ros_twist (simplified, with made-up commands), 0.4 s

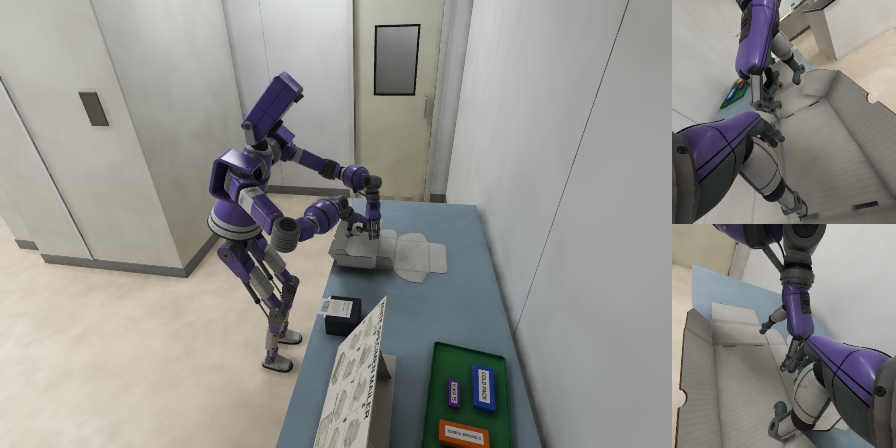R 470 -32 113, 1 0 -100, 71 70 0, 30, tips 16 16 107, 16 78 107, 6 43 74, -10 40 66. L 515 67 76, 0 0 -100, -22 98 0, 89, tips 15 5 125, 21 -100 125, 4 -99 125, -12 -100 122. Base. Camera 675 -1299 995, -19 82 -54, 98 20 -4

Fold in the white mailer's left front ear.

right_twist: {linear: {x: 0.000, y: 0.000, z: 0.000}, angular: {x: 0.00, y: 0.00, z: 0.00}}
right_gripper: {position: 0.030}
right_thumb: {thumb_x: 0.000, thumb_y: 0.000, thumb_z: 0.000}
right_index: {index_x: 0.000, index_y: 0.000, index_z: 0.000}
right_middle: {middle_x: 0.000, middle_y: 0.000, middle_z: 0.000}
right_ring: {ring_x: 0.000, ring_y: 0.000, ring_z: 0.000}
left_twist: {linear: {x: -0.041, y: 0.074, z: 0.086}, angular: {x: -0.04, y: -0.02, z: 0.30}}
left_gripper: {position: 0.090}
left_thumb: {thumb_x: 0.000, thumb_y: 0.000, thumb_z: 0.000}
left_index: {index_x: 0.000, index_y: 0.000, index_z: 0.000}
left_middle: {middle_x: 0.000, middle_y: 0.000, middle_z: 0.000}
left_ring: {ring_x: 0.000, ring_y: 0.000, ring_z: 0.000}
cmd_vel: {linear: {x: 0.000, y: 0.000}, angular: {z: 0.000}}
